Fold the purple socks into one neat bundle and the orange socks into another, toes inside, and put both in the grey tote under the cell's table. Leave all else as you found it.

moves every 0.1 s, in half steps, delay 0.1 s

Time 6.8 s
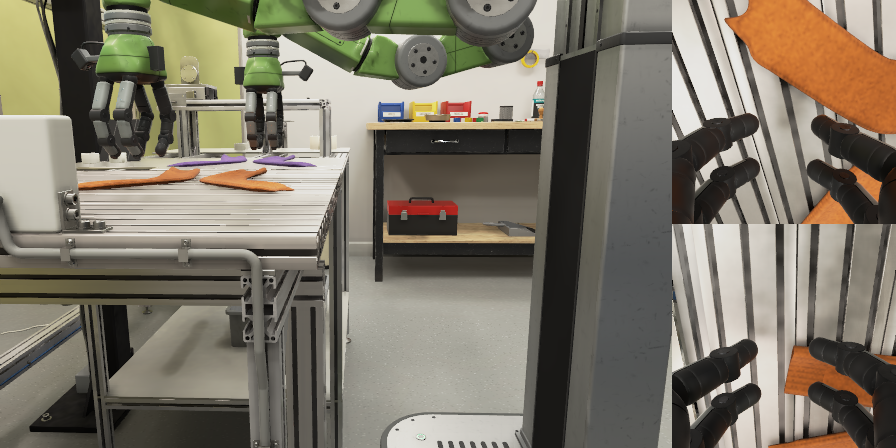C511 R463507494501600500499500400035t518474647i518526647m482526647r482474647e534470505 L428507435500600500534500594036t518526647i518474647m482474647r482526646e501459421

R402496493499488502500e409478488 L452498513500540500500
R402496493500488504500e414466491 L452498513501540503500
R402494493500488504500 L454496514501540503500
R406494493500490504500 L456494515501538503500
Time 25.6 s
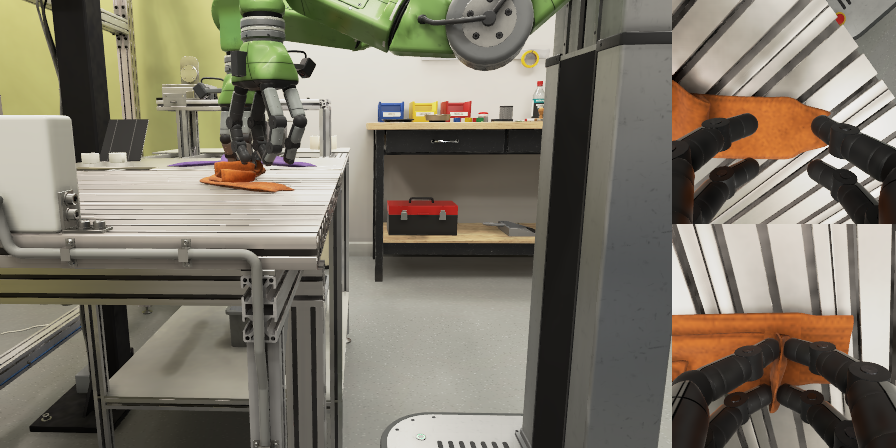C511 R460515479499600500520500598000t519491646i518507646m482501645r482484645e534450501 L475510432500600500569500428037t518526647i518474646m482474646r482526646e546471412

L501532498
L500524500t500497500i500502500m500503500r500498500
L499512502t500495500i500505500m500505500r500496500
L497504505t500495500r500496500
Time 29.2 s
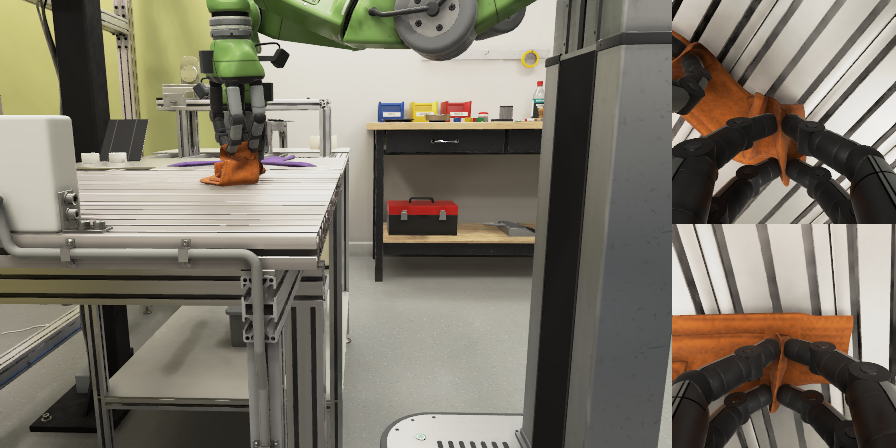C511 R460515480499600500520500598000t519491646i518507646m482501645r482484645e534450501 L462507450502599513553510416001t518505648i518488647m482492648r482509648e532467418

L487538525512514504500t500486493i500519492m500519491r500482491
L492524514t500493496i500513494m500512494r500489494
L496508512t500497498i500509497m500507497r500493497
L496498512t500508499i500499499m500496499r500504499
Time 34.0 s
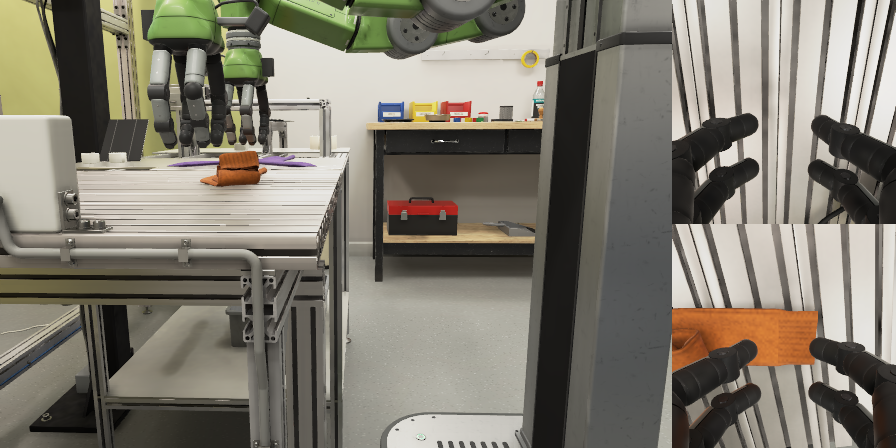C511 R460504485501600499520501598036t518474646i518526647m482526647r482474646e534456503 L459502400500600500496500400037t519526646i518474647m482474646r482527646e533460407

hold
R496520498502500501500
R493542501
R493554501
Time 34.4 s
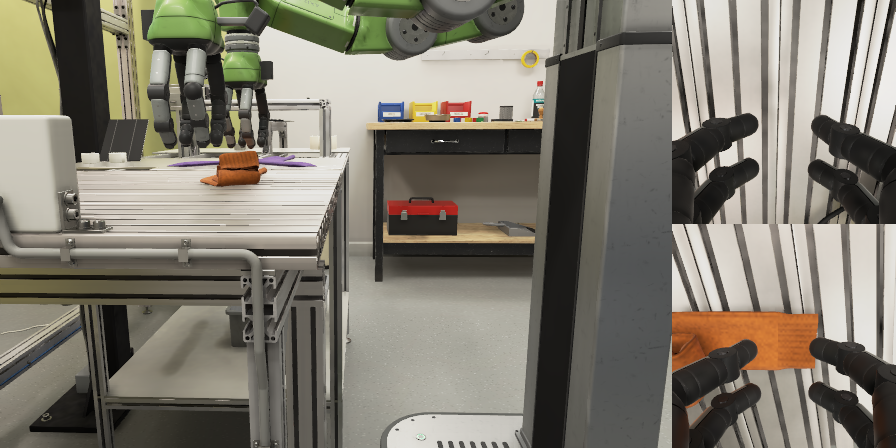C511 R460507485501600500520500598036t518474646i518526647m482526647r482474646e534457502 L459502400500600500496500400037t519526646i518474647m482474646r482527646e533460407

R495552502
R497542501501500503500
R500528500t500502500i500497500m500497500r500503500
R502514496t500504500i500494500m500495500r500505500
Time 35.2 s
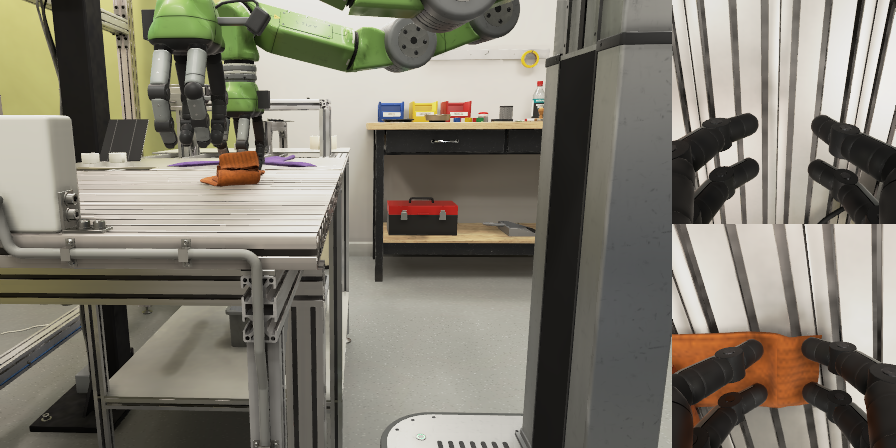C511 R458518484500600501520499598025t518479646i518520647m482520646r482480646e533463502 L459502400500600500496500400037t519526646i518474647m482474646r482527646e533460408

R502502492t500504500i500495500m500496500r500504500
R502502492t500504500i500495500m500496500r500504500
R502500492t500504500i500495500m500496500r500504500
R501502494t500504501i500495500m500496501r500504501
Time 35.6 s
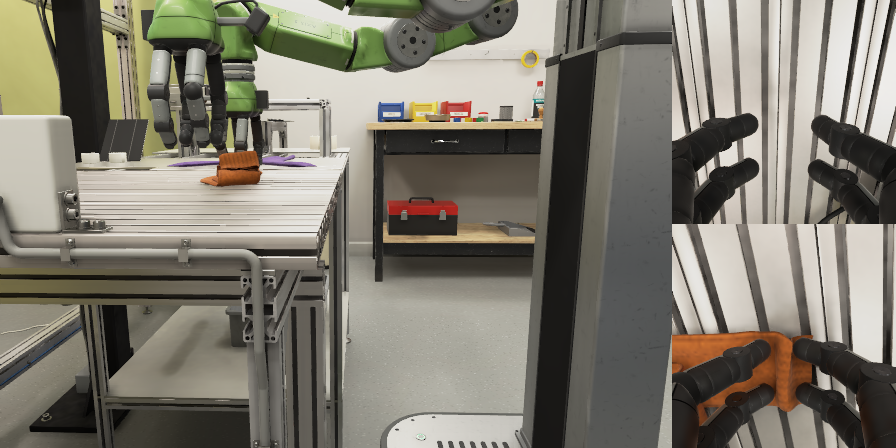C511 R457518482500600501520499598013t518484646i518514647m482515646r482485646e532463501 L459502400500600500496500400037t519526646i518474647m482474646r482527646e533460408

R501502494t500504501i500495500m500496501r500504501
Rt500504500i500495500m500496500r500504500
Rt500505500i500495500m500495500r500505500
Rt500505500i500495500m500495500r500505500
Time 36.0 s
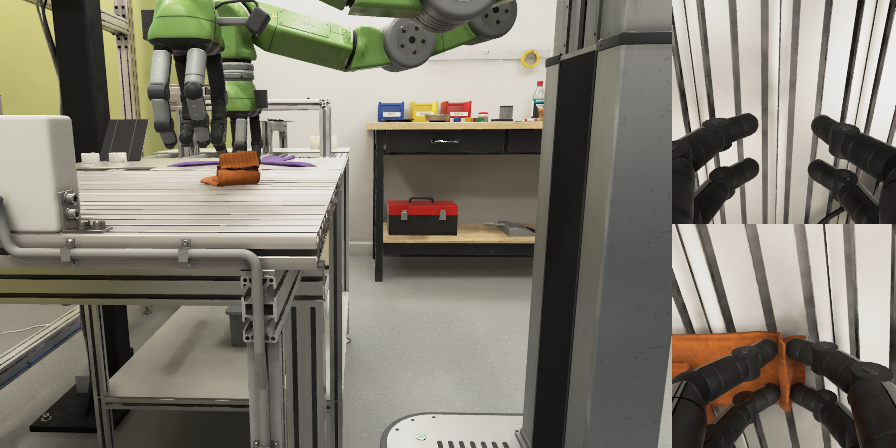C511 R457518481500600501520499598003t518489647i518508647m482511646r482490647e532462501 L459502400500600500496500400037t519526646i518474647m482474646r482527646e533460408

Rt500506500i500495500r500505500
Rt500507499i500494499m500494499r500506499
Rt500502499i500498499m500494499r500507499
Rm500493499r500508499
Rt500507497i500492497m500494497r500507497
Rt500512495i500486494m500488494r500513493
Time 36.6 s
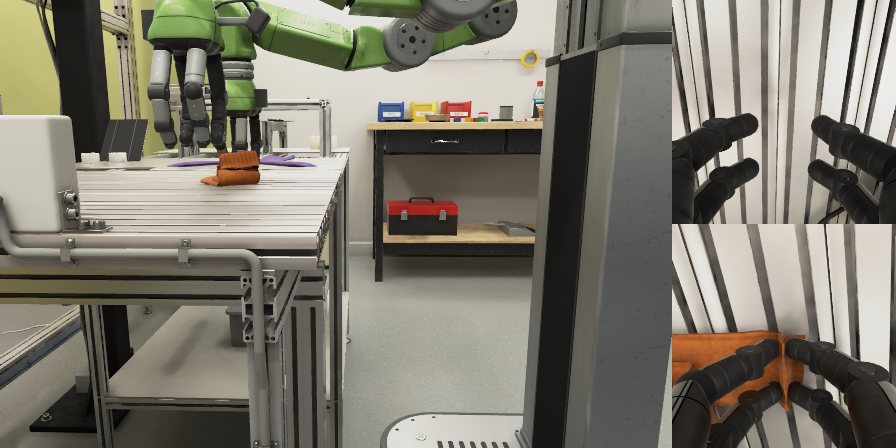C511 R457518481499600501520500598002t518490648i518508648m482509648r482492649e532462501 L459502400500600500496500400037t519526646i518474647m482474646r482527646e533460407

Rt500515493i500481491m500482491r500518490
hold
hold
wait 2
R506482494498490499500
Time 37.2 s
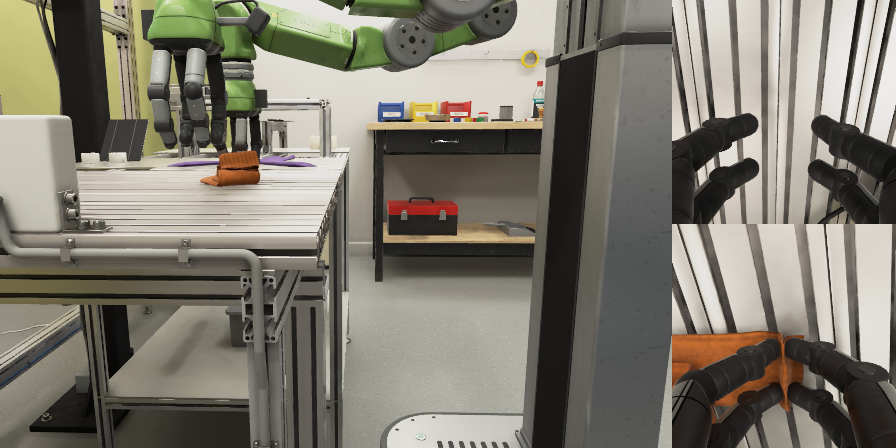C511 R457518481499600501520500598000t518491648i518508647m482509647r482492647e532462501 L459502400500600500496500400037t519526646i518474647m482474646r482527646e533460407

R506458485495482497500
R507434470493474496500
R509424457491470495500
R510430442490466497500
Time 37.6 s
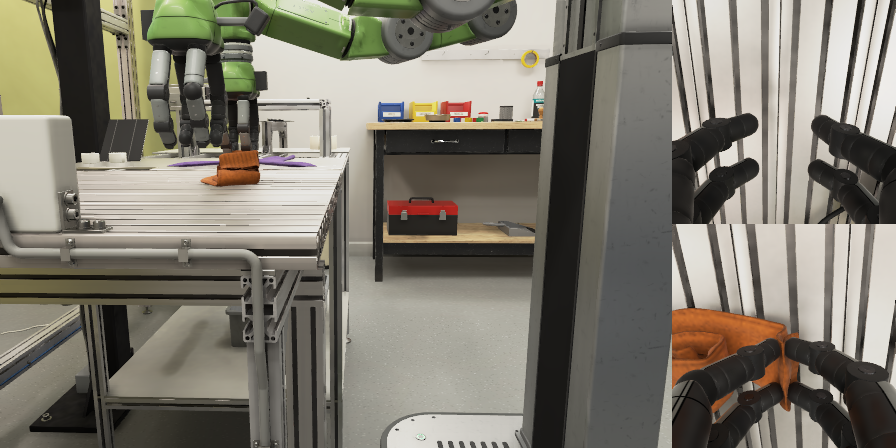C511 R459507475502600496503504600000t518491648i518508647m482509647r482492647e530457499 L459502400500600500496500400037t519526646i518474647m482474646r482527646e533460408

R513444430490466497500
R517468421490464497500
R517490416489462499500
R515520424489462499500
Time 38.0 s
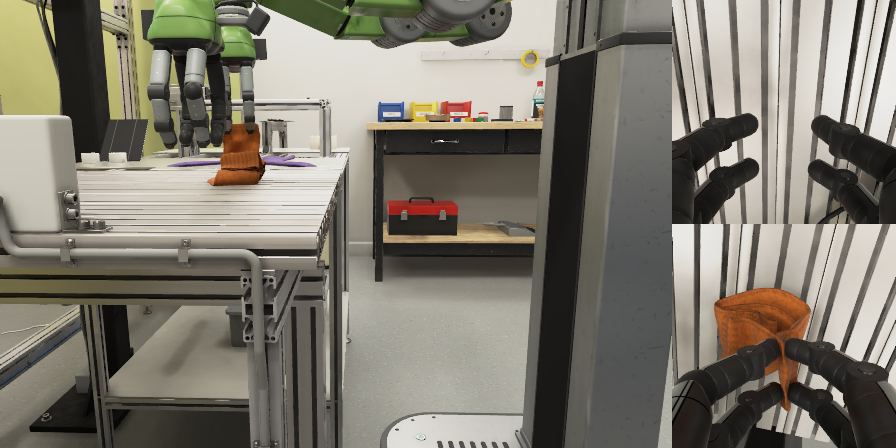C511 R461499461505600491481509598000t518491648i518507647m482509647r482492647e528452496 L459502400500600500496500400037t519526646i518474647m482474646r482527646e533460408

R512542439488464501500
R509550457488470501500
R507546474490476502500t500514494m500483492
R505530487495486502500t500508495i500489494m500490494r500510494
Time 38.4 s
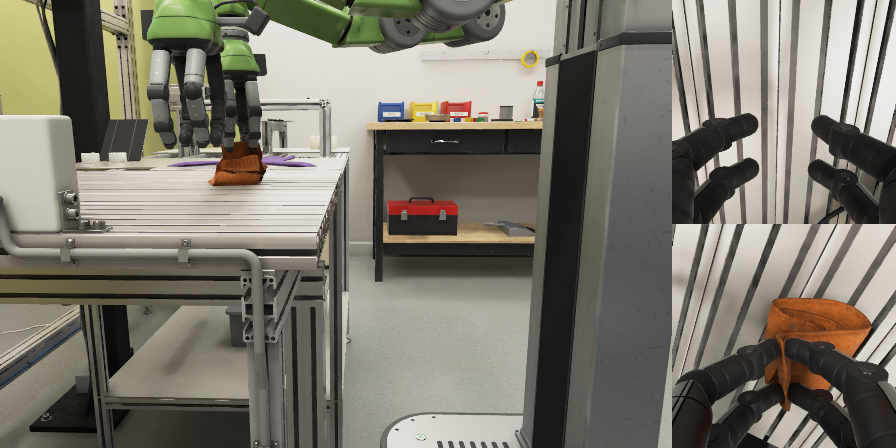C511 R463507449508599486458516589000t519491648i518507647m482508647r482492647e527455492 L459502399500600500496500400037t519526646i518474647m482474646r482527646e533460408

R505512496t500497498i500502498m500502498r500498498
R505500496t500490499i500511499m500511500r500489499
R506498492t500489500i500513500m500512501r500487500
R511500483i500512501m500511501
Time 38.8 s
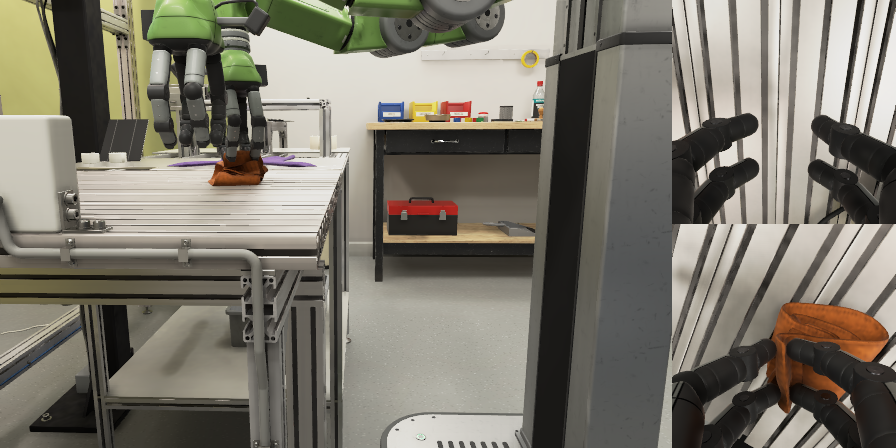C511 R464510447508599485454517587016t519483646i518515646m482516646r482484646e527457491 L459502400500600500496500400037t519526646i518474647m482474646r482527646e533460408

R516500474i500506500m500505500r500495500
R518502471i500502500m500501500r500499500
R519502469
R519502469
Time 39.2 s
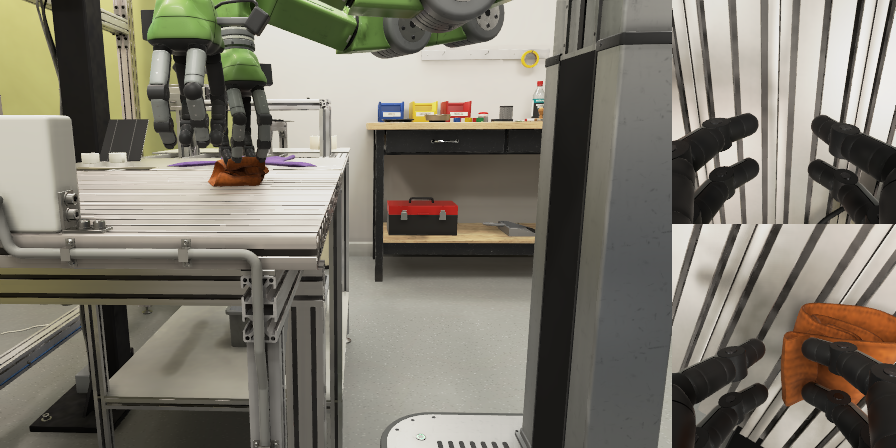C511 R466510442508599485454517587025t519480647i518520646m482521647r482480646e528457490 L459502400500600500496500400037t519526646i518474647m482474646r482527646e533460408

R519500469
R519500469498500499500
R518496471t500497500i500503500m500503500r500497500
R511474483500502500500t500494500i500506500m500506500r500494500
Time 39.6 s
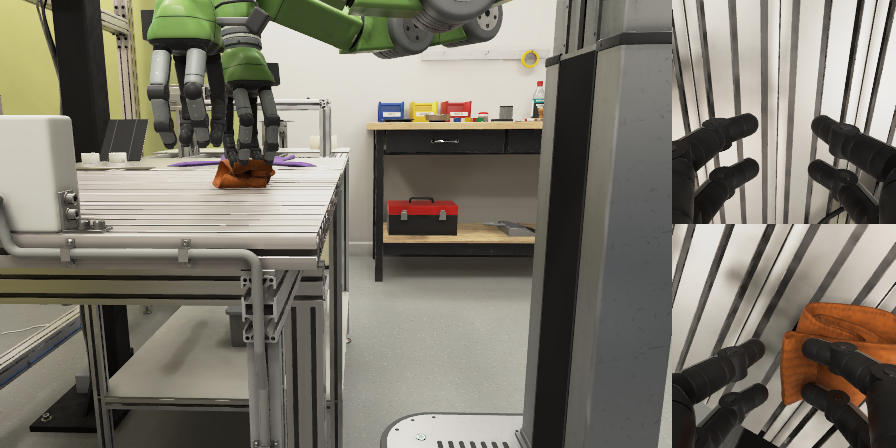C511 R470510434508598485454517587026t519479647i518521646m482521647r482479646e529458487 L459502400500600500496500400037t519526646i518474647m482474646r482527646e533460408

R505450498500508500500t500495500i500505500
R503446520502534496500
R504458539506560492500
R503476549510576490500
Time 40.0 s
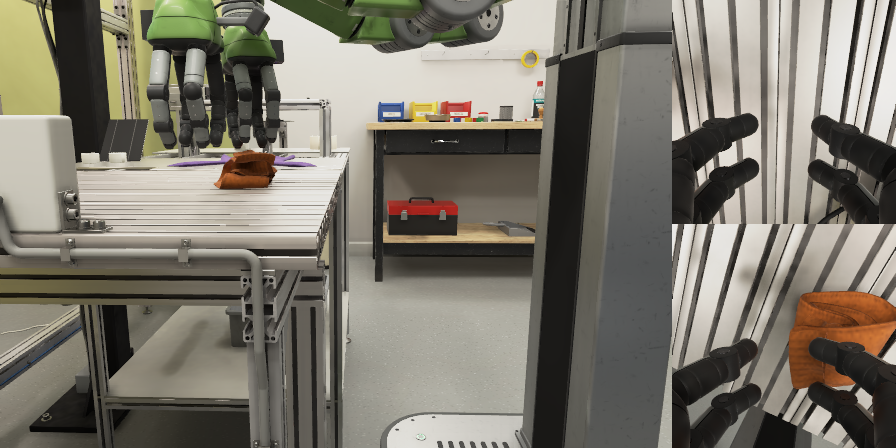C511 R471501437507599485475516596036t519474647i518526646m482526647r482474646e530455488 L459502399500600500496500400037t519526646i518474647m482474646r482527646e533460407

R503488549510580490500 L501498503500498500500
R503494549510582490500 L495496509500480500500
R503494549509580491500 L489494517500460500500
R504494548509580491500 L483492527500440500500
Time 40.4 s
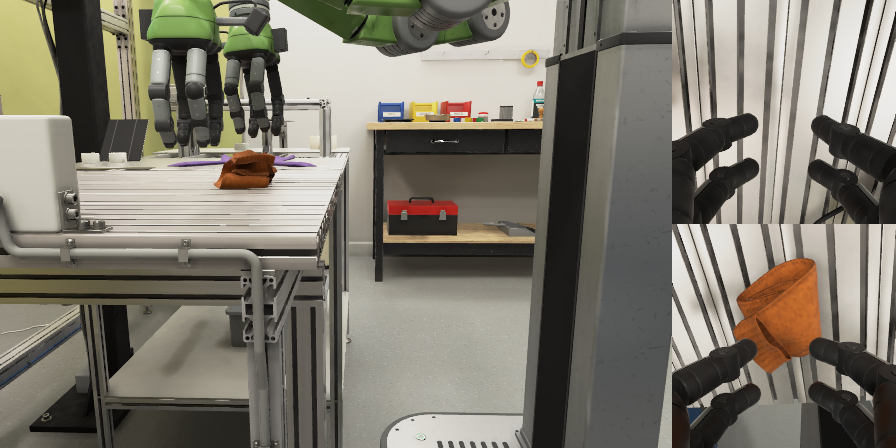C511 R471499446506599487526511596036t519474647i518526646m482526647r482474646e531457491 L458501401500600500505500400037t519526646i518474647m482474646r482527646e533459408

R504494548509580491500 L479490532499426502500
R504492548508580493500 L478490533499420502500
R501492548508580493500e511492517 L478490533500418500500e476486507
R504494548508580493500 L477488535500418500500e473490508
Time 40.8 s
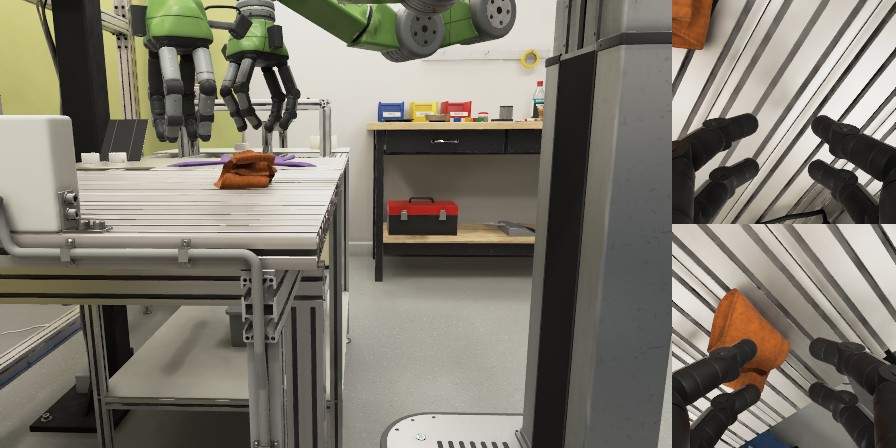C511 R472498457504599490579503561036t519474647i518526646m482526647r482474646e535458496 L453500408500600500560499420037t519526646i518474647m482474646r482527646e528454409

R504494548508580493500 L475488534500418500500e475488509
R504496548507580495500e512500516 L478490533499418502500e475492509
R502494547507580495500 L478490533499418502500e476490510
R504494548507580495500 L478490533501418503500
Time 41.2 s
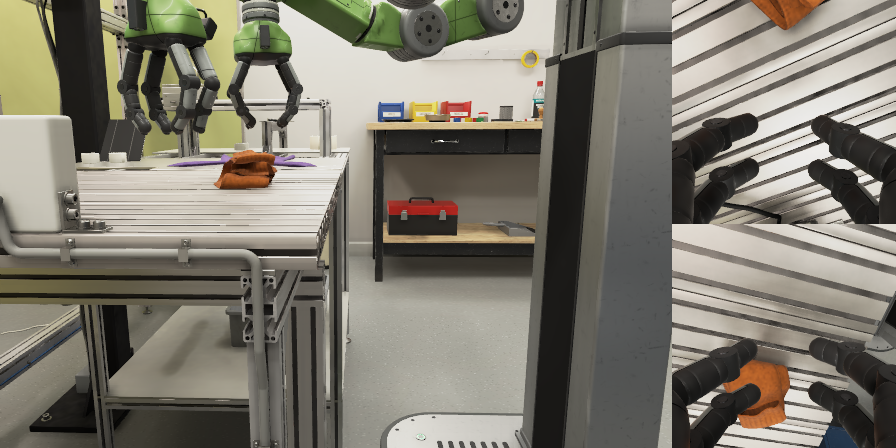C511 R472497466504600492599498515036t519474647i518526646m482526647r482474646e537458499 L448498414501600499592499460037t519526646i518474647m482474646r482527646e524452411

R504492548507582495500 L476490532501418503500
R504494548506580497500 L476490532502418501500
R503494545506580497500e508500511 L478488533502418501500e473488513
R502494547506580497500e508500511 L478488533499418502500
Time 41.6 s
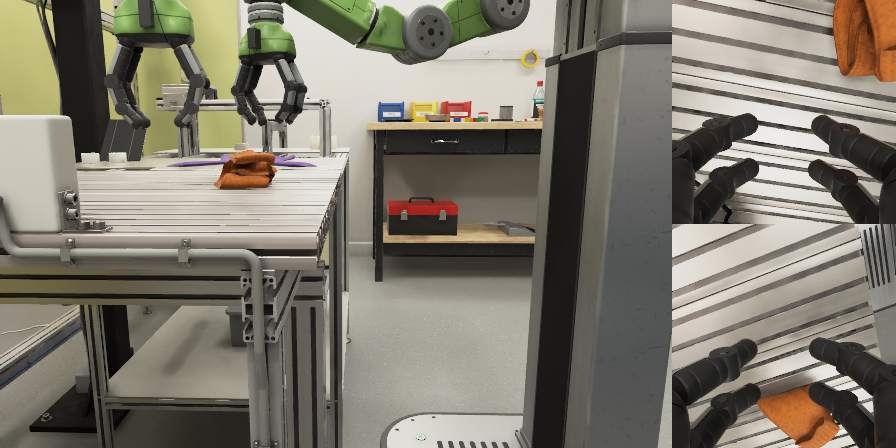C511 R472496476502600494590495457036t519474647i518526646m482526647r482474646e540459501 L443496420501600500598499518037t519526646i518474647m482474646r482527646e519447413

R502494547505580498500e508498511 L478490533499420502500e486494509
R504494548507580499500 L478490533500420500500
R504494548505582498500 L478490533500418500500
R505492546504582500500 L476488532499418502500
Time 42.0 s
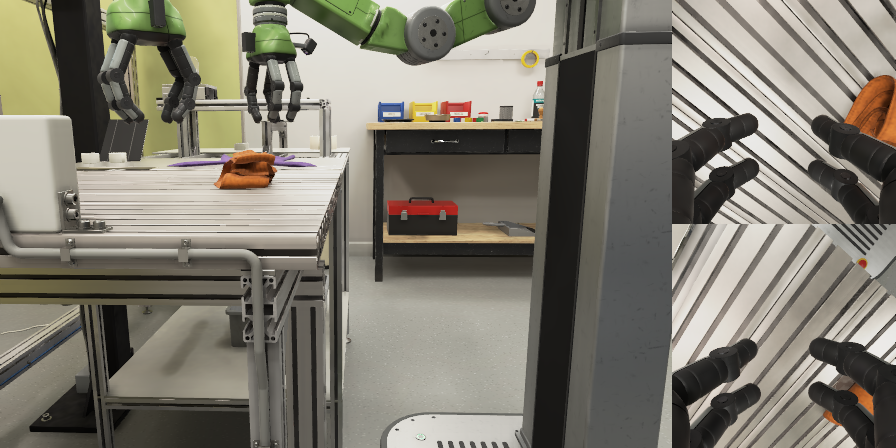C511 R473494487501600497545497411036t519474647i518526646m482526647r482474646e542459504 L437494428501600500567500574037t519526646i518474647m482474646r482527646e512443417

R503494545504578500500 L477490531501420503500e476486515
R504494536504564500500 L483490527501434503500
R504496527503546499500 L488492518500452500500
R503498515502524501500 L495496509500474500500
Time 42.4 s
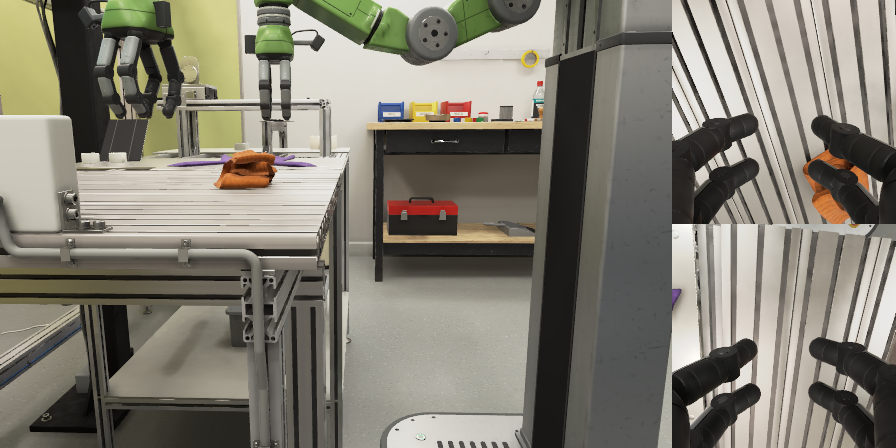C511 R473493494500600499503499400036t519474647i518526646m482526647r482474646e544459506 L433493433500600500529500596037t519526646i518474647m482474646r482527646e509440419

hold
hold
R501498498500500500500
hold
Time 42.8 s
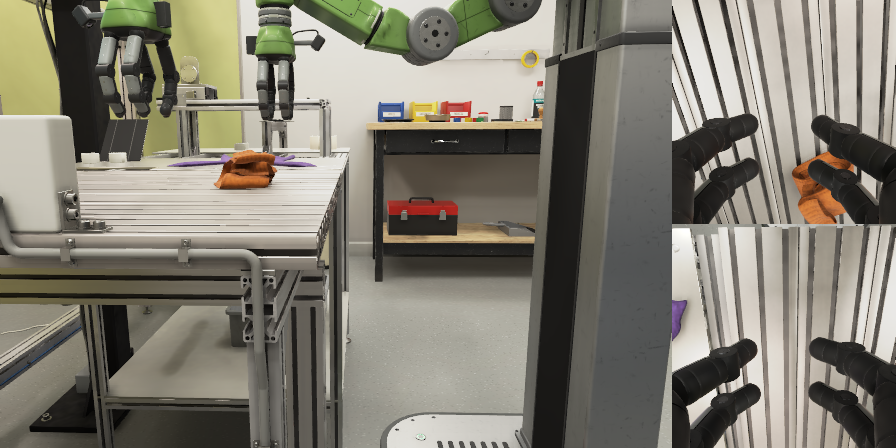C511 R473493495500600500496500400036t519474647i518526646m482526647r482474646e544459506 L433493434500600500521500598037t519526646i518474647m482474646r482527646e508439419

B500495500
R503498499 B500488500
R504498502500500500500 B499479500
B499470499
R502500508 B499461499
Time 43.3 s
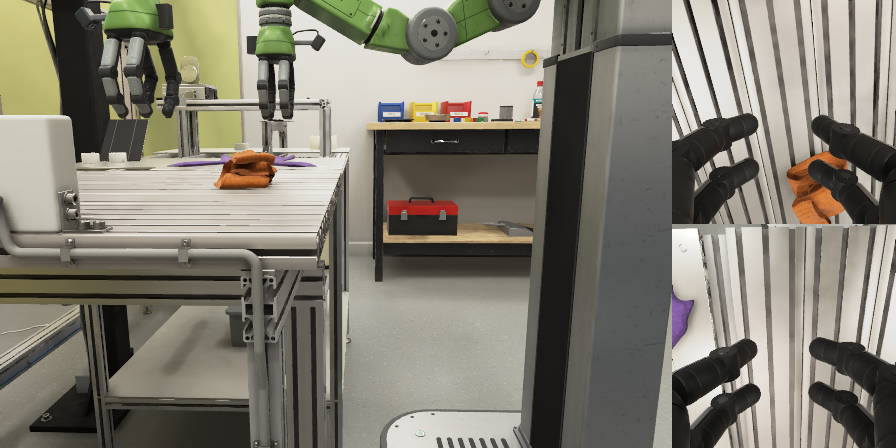C511 R473493498500600500496500400036t519474647i518526646m482526647r482474646e544459510 L433493437501600500521500598037t519526646i518474647m482474646r482527646e508439424

B499454499
B498448499
B498443499
L502498501 B499439499
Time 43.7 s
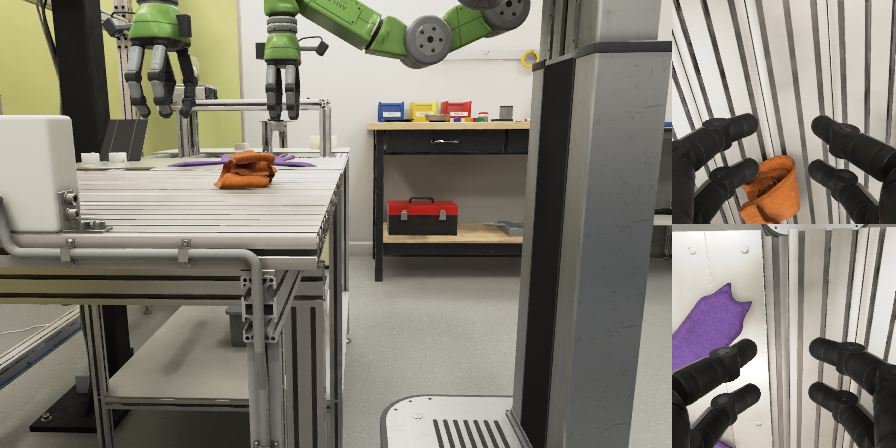C511 R475493518500600500496500400036t519474647i518526646m482526647r482474646e546459529 L434493457501600500522500598037t519526646i518474647m482474646r482527646e509439442

B499435499
B498432499
B498432499
B498433499
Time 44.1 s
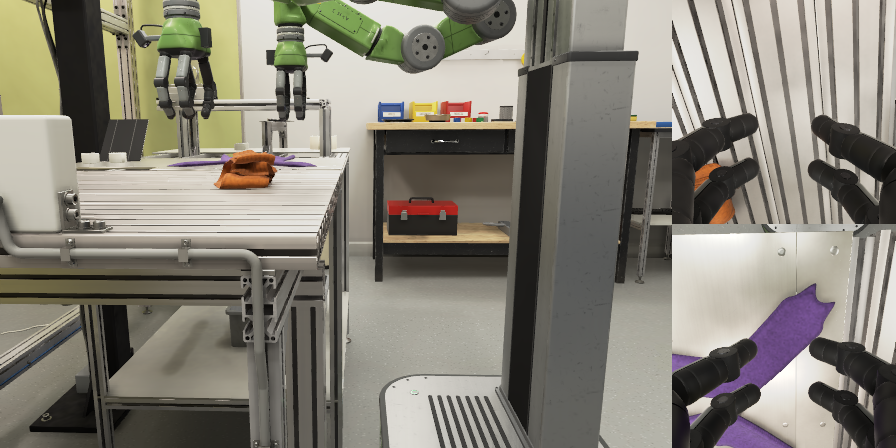C511 R477493548500600500495500400036t519474647i518526646m482526647r482474646e549459562 L436493487501600500522500598037t519526646i518474647m482474646r482527646e512439476

B498434499
B498437499
B499441499
B499446499
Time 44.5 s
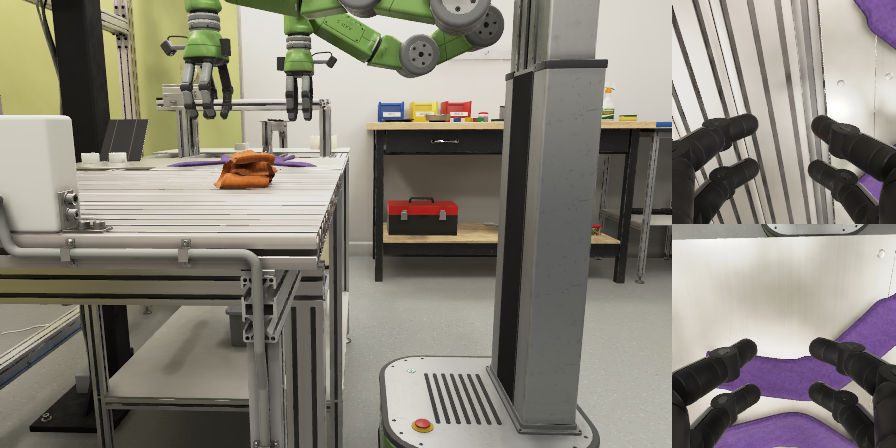C511 R480493575500600500495500400036t519474647i518526646m482526647r482474646e551459588 L439493515500600500522500597037t519526646i518474647m482474646r482527646e514439502

B499453500
B499460500
B499468499
B499476499
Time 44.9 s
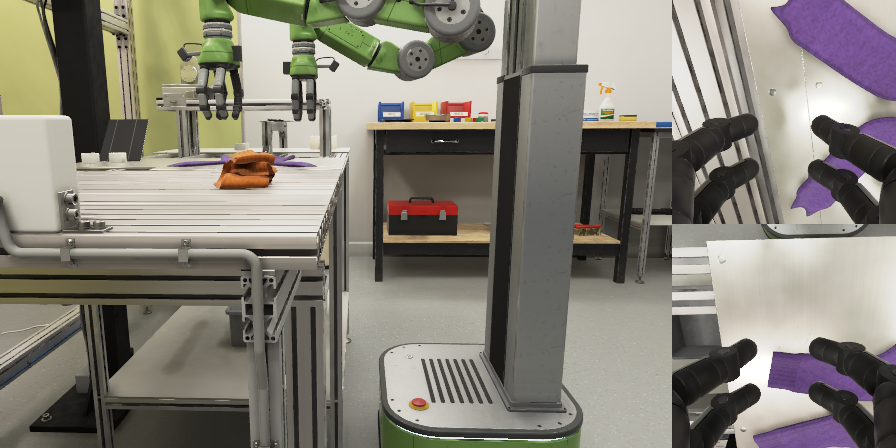C511 R481493593500600499495499400036t519474647i518526646m482526647r482474646e552459602 L440493532501600499523500597037t519526646i518474647m482474646r482527646e515439516

B500484500
hold
hold
hold
